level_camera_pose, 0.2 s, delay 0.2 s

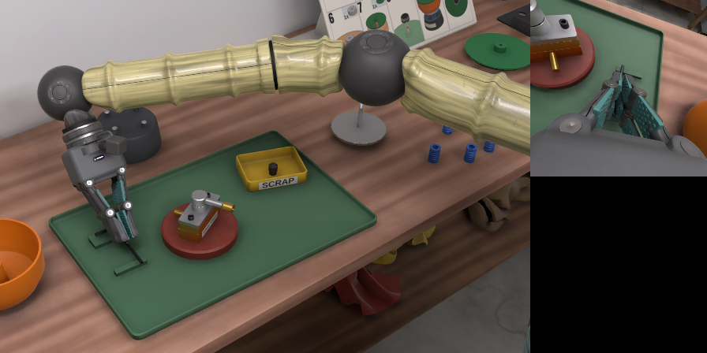R -197 920 985, 39 74 -55, -81 0 -58, 4. Camera 957, 2 63 77, 100 -3 0
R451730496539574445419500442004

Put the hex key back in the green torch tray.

R451730496540574445419500442021
